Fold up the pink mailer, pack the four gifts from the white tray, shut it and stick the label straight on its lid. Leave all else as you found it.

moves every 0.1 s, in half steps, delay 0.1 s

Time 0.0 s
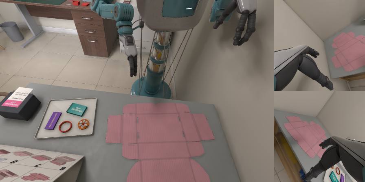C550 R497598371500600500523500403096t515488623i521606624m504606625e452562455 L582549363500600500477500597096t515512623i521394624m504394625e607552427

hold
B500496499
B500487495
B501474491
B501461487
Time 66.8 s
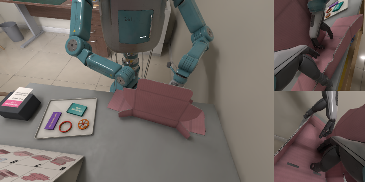C550 R516643340500600500586500449051t516514624i521579625m504581625e433589388 L545636348506600507559491580094t515508624i521399626m504399625e596584423

Rm500503502
Rt499500500i500494500
Ri500495500
L500502497
Ri500496500m500503502 L499488501503502497500
Ri500497500 L496470504507504496500
Rm500502502 L497472503
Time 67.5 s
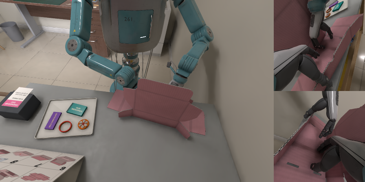C550 R516643340499600500586501449051t515514624i521578625m504581625e433589388 L545635348507599508560490580093t515507624i521399626m504399625e596583423

L499488501504502499500
Ri500498500
L500502497
Ri500499500
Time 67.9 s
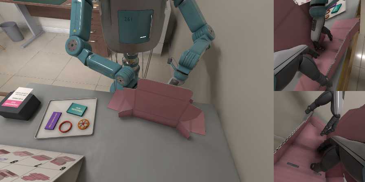C550 R516643340499600500586501449051t515514624i521578625m504581625e433589388 L544631349509599511561486578093t515507624i521399626m504399625e596581421

hold
Ri499500500
Rm500501502
Ri500501500
hold
hold
Ri500502501
Rm500500502
hold
Ri500503500
hold
Rm500499502
Ri500504500
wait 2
Ri499503501m500498502
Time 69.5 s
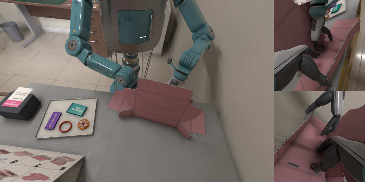C550 R515643340499600500586501450052t515514624i521580625m504581625e433589388 L544631349509599511561486578093t515507624i521399626m504399625e596581421

hold
hold
Ri500503500
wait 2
R486496506m500498501 L501512499511502491500t500498500i500498499m500501500
R482460510507502507500 L501522501522504483500t500494500i500504500m500505500
R470432516501504499500i500499500m500496500 L500526500528506477500i500508500
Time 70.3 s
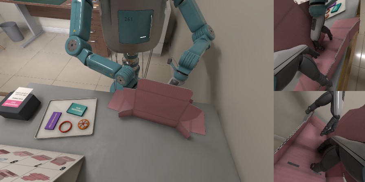C550 R515643341498600501586502449054t515514624i521582626m504582626e433588388 L545632349511598513561483578093t515507624i521399626m504399625e595581420

R456424527496506493500i500498500m500500499 L500524500527506479500t500495500m500505500
R445434539494506492500 L497522494518504484500t500499500i500500499m499500500
R445444542493506490500 L497522489508502491500t500491501i500496500m500504500
R458468560487496496500i500499500 L497522489503500497500t500484501i500501502m500506500
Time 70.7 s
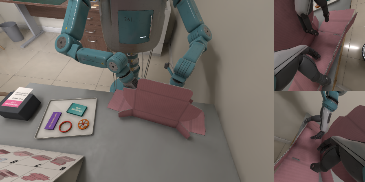C550 R507628346502600499584498446052t515514624i521581626m504579626e420587389 L545637349525592530560461570081t515501624i521407626m504404625e585578412

R474492578482484504500 L499520493t500478500i500507502m500508500
R483504586477478509500 L501526499m500505500
R484506585476478510500 L504530501t500491499i500504499m500505500
R484506585476478510500 L506530506t500496499i500501498m500504500
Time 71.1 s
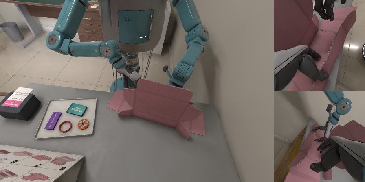C550 R500624360502599486588491454052t515514624i521581626m504580626e408588396 L544639347525592530560461570059t515485625i521412628m504411625e582578410

R485510584476478510500 Lt500499500
R488532572480482509500 Lm500503500
R491556555486486506500 Li500498499m500503500
R496580530493492504500e489520534 Lt500499499i500499499
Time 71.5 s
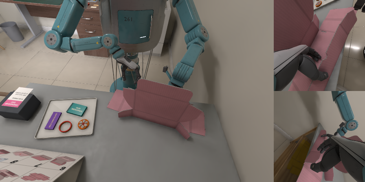C550 R496627377499595469595491469052t515514624i521581626m504580626e402591404 L543640346524593529560463570055t515485625i521414626m504415625e582578410

R497588503e496516524 Li500498500
R486560466500500500500e492496503 Lt500500499
R475524437501500499500
R484502420508504497500
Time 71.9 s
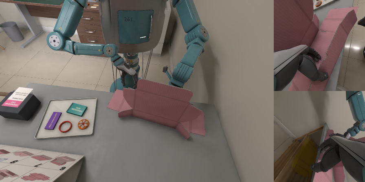C550 R494642378499594465596491473052t515514624i521580626m504580626e400593409 L543640347524593529560463571056t515486624i521414625m504418626e582578411

R502498418517510494500 Lt500500501i500497500
R515498428525516491500m499503501 Lt500507501i501495500m500493500
R525498443528518488500m499508502 Lt500512501m500490500
R532498456531518486500m498512503 Lt500506500i502502501m500496500
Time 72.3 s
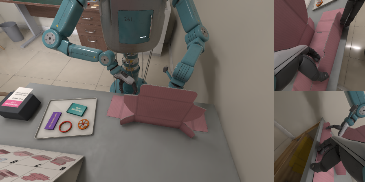C550 R494642364501597476594491467047t515514624i521580626m505572623e401589402 L544639346524593528559463571059t515488625i519411625m504416626e582578411

R536500463534518486500m498514503 Lt500507500i503498501m500495500
R542502468532516484500m498516503 Li503497501
R548504480532516484500m498518503
R552506492530514484500m498520504 Li504495500
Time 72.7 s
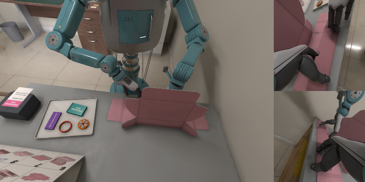C550 R501641359510599498588490454047t515514624i521580626m505571623e408588396 L544639346524593528559463572073t515498625i518411626m504410626e582578411

R554508502528512486500m497520504 Li504495500m500497500
R551508514518508490500m497519504 Li505494500
R541508521m498517503
R524506515503502500500m498513501 Li506493499
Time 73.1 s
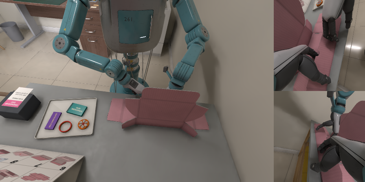C550 R512641361521597515583491446053t515514624i521580626m504582626e416591395 L544639346524593528559463572075t515499625i518410626m504409625e582578411

R506500503m499508500 Li506492499m500497500
R484480485499502501500m499504500 Li507492499
R469458472494502506500m499501500 Lm499497500
R470446476486502511500m499498500 Li507492500m499497500
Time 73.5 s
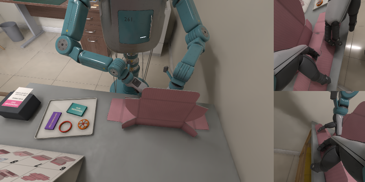C550 R514640362521597515583491445057t515514624i521580626m504591627e417592395 L545639346524593528559463572076t515499625i520410625m505408625e582578411

R481446487480502514500m499496499 Li506491499m499497500
R491448497478502517500m500495499
R487452499478502514500t501500500m500495499 Lm499497500
R455472495483496506500m500495499e456476502 Li504490499
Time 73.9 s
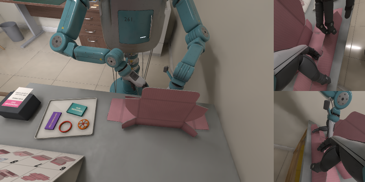C550 R509629359512599502583491445055t515513624i521580626m503587626e414588393 L545639346524593528559463572076t515499625i522409625m504407625e582578411

R416494491491488497500m500495500e414464519
R398504490496484490500m501497500e397454534 Le493498496
R397506488497484489500 Li503490499m500498501
R399512480496484490500 Li503489499
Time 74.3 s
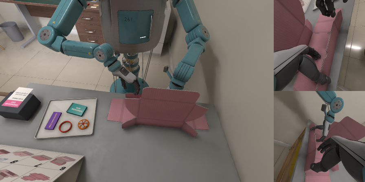C550 R495625357513599493586486452052t515514624i521580626m504581626e399581396 L545639346524593528559463572077t515499625i522409626m504407625e583578411

R405518468494486489500 Lt500500499
R420530450494492486500
R437542433494498486500 Li502488498
R450550420494500486500
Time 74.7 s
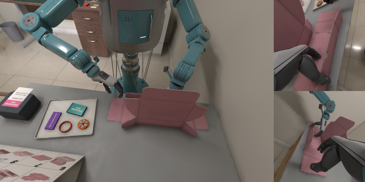C550 R476629351522597491589476461052t515514624i521580626m504581625e386572402 L545639346524593528559463572077t515499624i522409626m503406625e583577410

R461550417493500487500 Li502488497
R491544418496500490500 Lm501499500
R525534421497500494500 Li502487497
R563518436 Lt500500501i501487498m502499501
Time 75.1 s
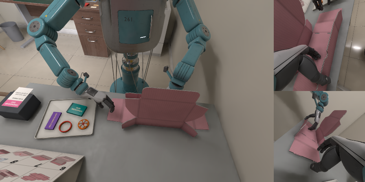C550 R468638334531594488586467461052t515514624i521580626m504581625e392579401 L544639346524593528559463571077t515500624i522409625m503407625e583577410

R579508462 Lt500499501
R552502512
R523504559500500503500t501510500 Li501487498
R523506585506498508500t507515501e458470509
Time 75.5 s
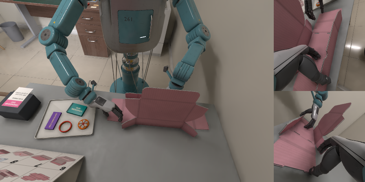C550 R479640327530594487586467462064t509502624i521580626m504581625e403582394 L544639346524593528559463571077t515500625i521408625m504407625e583577410

R540508587509498517500t510516501e477464489 Li501486498m501498501
R562506569509500523500t510516501e510484479 Li502486498
R578506552504502524500t513519500e539512477 Li502484497
R589502529490504524500t516525500 Li502481497
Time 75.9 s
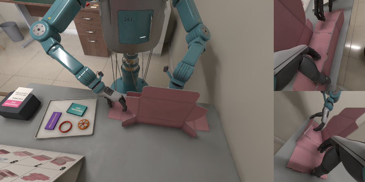C550 R484642342518598490590480462065t506500623i521580626m504581625e398577394 L545639347525593529559462571073t515499625i521412626m504410626e583577411

R593500508476506521500t514529499 Li503481496m500495500
R589498484470506516500t511530498
R565502463470506513500t500503500
R543502453479504507500t494490501 Li505483497m500496500
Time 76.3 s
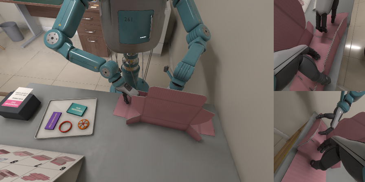C550 R501642344501597477591490461041t522525623i521580626m504581625e412584390 L545639347524593528559463571076t515499625i519408625m505408626e583577410

R526502453t493488502
R514500466t495491501 Lt500500499
R504498487t498496500 Li506482496m499496500
R493482516504500499500
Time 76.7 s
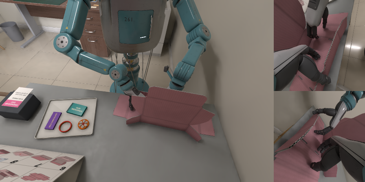C550 R507642335497595468591489460051t516515625i521580626m504581625e422586388 L545639346524593528559463571076t515499625i520408626m505407625e583577410

R483458537511498494500
R482446533521498490500 Li506482496
R486448514528498488500 Lt500500501i507482496
R489450500532496487500 Li507482496
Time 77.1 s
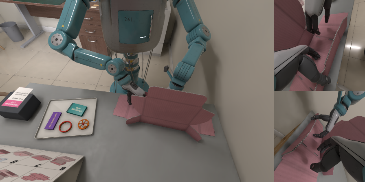C550 R505634341501597475591489460052t515513624i521580626m504581625e416583388 L545639347524593528559463571077t515499624i520408625m505407625e583577410

R491454497531496486500 Li507482496m499496500
R494468497521498490500e490472487
R497488497510498496500 Lm498497500
Lt499498500
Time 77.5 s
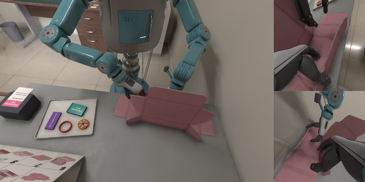C550 R504625342510599495591489460052t515513624i521580626m504581625e412576385 L545639346524593528559463572078t516500625i522407625m504407625e583577410

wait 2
Li505483497
hold
R499502496 Lm500498501
hold
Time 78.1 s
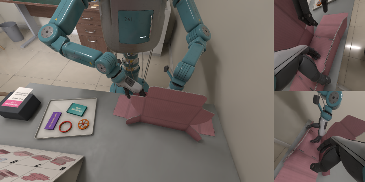C550 R504625342510599496591489460052t515513624i521580626m504581625e412575384 L545639346524593528559463572078t515499625i521407626m503406625e583577410

hold
Lm501499500
hold
R483504503
R441506515499498496500 Li504482495m501500500
R403506525496496490500
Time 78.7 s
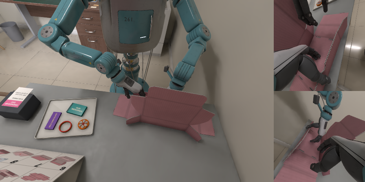C550 R502625342510599496591489460052t515513624i521580626m504581625e411575385 L545639346524593528559463572077t515499625i522407626m504406625e583577411

R387508529497494489500
R391512517500492489500 Lt500500499m501500500
R401518487506492491500
R413526451510492496500
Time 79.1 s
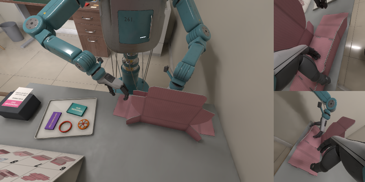C550 R481626348517598494592482464052t515513624i521580626m504581625e391571396 L545639346524593528559463572077t515499624i522407625m504406625e583577411

R431532419514490497500 Li504483496m501500500
R462532407518490498500 Lt500500501
R512524414520490503500 Li503483496m500501500
R557518430518492507500
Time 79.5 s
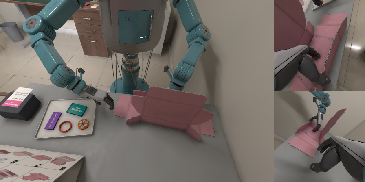C550 R467632334520598505593482468052t515513624i521580626m504581625e395573393 L545639346524593528559463572077t515499624i521407625m505407625e583577411

R591512447516492510500
R601508465513494513500 Lm500500501
R595504483510496510500
R576504502507498507500e562486482
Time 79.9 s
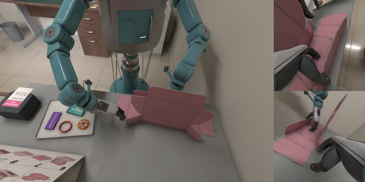C550 R483634324515597518596491472052t515513624i521580626m504581625e421574380 L545639346524593528559463571078t515500624i521407625m505407625e583577411

R554506519 Lt500498500i504483497m499500501
R534502522
R516502515
R492502503 Lm499499500
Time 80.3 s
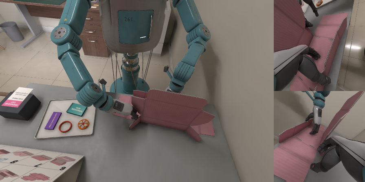C550 R494634327511597521596495473052t515513624i521580626m504580625e428573378 L545639346524593528559463571077t515499624i521407625m504408626e583577410

R452500495497502500500
R421500501491506497500
R408502517486510494500
R411504533482510493500
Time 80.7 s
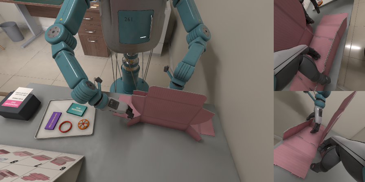C550 R486634327512598518596493471052t515513624i521580626m504580625e419573381 L545639346524593528560463571076t515499624i521407625m504408626e583577411

R413504540479512493500
R427502535482510493500e407488560 Li505482496
R461502517
R489502503497500497500
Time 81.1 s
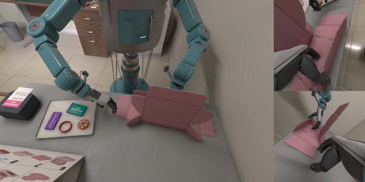C550 R469634334518598502592484465052t515513624i521580626m504581625e395573393 L545639347524593528559463571076t515499624i521407625m504407626e583577411

Lm500499499
hold
R496498510501500501500 L499512510
R481482543499502504500 L499472513t500500501m501500500
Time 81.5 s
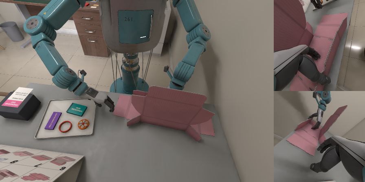C550 R467634335519598500592482465052t515513624i521580626m504581625e393572395 L545639346524593528559463571077t515499624i521407625m504407625e583577411

R467468571494502506500 L503438506501502499500t500501500i505485497
R466460587493502507500 L518424484489500509500i499504501
R484466591490500510500 L529444470479498519500i496514503
R521478587486498511500 L535468459475498523500i496515503
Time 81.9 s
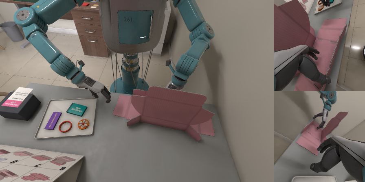C550 R461628347515599497592485465052t515513624i521580626m504581625e382565403 L546629346523594526560465572085t515499625i525392623m505407625e588574411

R552490584483496511500 L532490456475500523500
R570496577482496510500 L526518456476502521500
R577500570480498509500 L518550459479502519500
R578502568479498510500 L505578463486504511500
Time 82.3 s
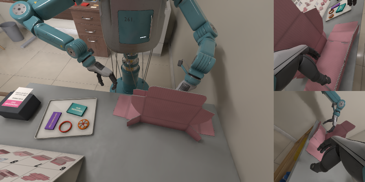C550 R469625365507599485594488468052t515513624i521580626m504581625e379564407 L552626337507599509564489576078t515499624i522406625m505407625e593576415

R577502567477496512500 L497588472492504506500
R577500567477496512500 L496572484
R566500559483498509500 L499548493
R537498534490500504500 L499532499
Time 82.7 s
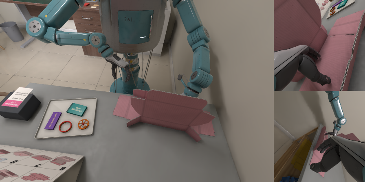C550 R485625379500595470596491472052t515513624i521580626m504581625e389580405 L553642331501600502566498575078t515499624i521407626m505407625e586581414

L496528504m499499501
L485528513503502497500i499500500
L472528520506504497500
L462528527506506497500t502498500m500497501
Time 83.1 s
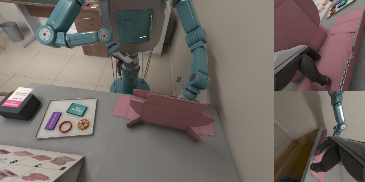C550 R490624383499594465596491472052t515513624i521580626m504581625e395585405 L552643330500600499566501575077t514501624i520409626m504409625e585582415

R500502497 L459528530506508497500i502498500m500496502
L462528530506508497500t504497501m501496502
L462528530508508497500i502499500
L462528530508508497500t505496501m502495502
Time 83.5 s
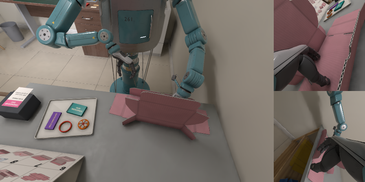C550 R490625383499594465596491472052t515513624i521580626m504581625e395585404 L545644333500600498569501573078t512501624i521407625m502409625e585584416

L465528530t505496501i501500500m503495502
hold
Lt505496501i500501500
L494528514m504495502
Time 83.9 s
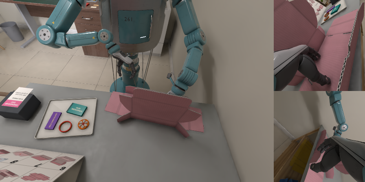C550 R490625383499594465596491472052t515513624i521580626m504581625e395585405 L539643336501600498571501571078t514500624i522407625m502408625e584585417

hold
Lt505496500i499500500m505495501
Lm505495501
R499500499
hold
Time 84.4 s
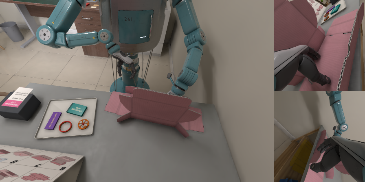C550 R490625383499594465596491472052t515513624i521580626m504581625e395585404 L540643336501600498571501571078t515499624i521407625m504406625e585585417

hold
Lt505496501m503497502
hold
R500502497 Li501500500m502498502
R497520480500494500500
R495546459500486500500
R493574462500488500500 Lm502498502
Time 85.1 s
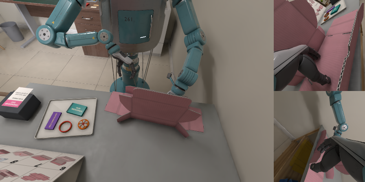C550 R490626382499594465596491474052t515513624i521580626m504581625e394585405 L539643336501600498571501571078t515499624i521407625m505406625e584585417

R494590480e500512511
R493570470 Lm501498502
R487530439
R492504419508504497500
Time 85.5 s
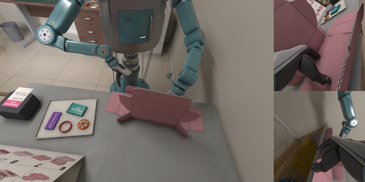C550 R488641375501594465597491479052t515513624i521580626m504581625e394585405 L539643336500600498571501571077t516499625i522407625m505406625e585586417

R505500421518510496500
R518498433525514491500m499500500 Lt503497500m502499501
R526498450530516490500
R534498466534516488500
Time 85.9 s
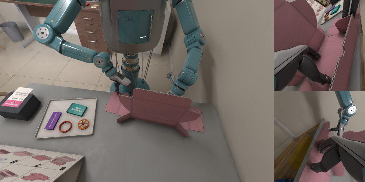C550 R489642361502597475596491473052t515513624i521580626m505580625e397581398 L539643336500600498571501571077t516499625i522407625m504406626e585586417

R538500476534516488500 Lt502497500
R542500483532516487500
R547500490532514484500
R551500499531512486500 Lt502497501m502500502
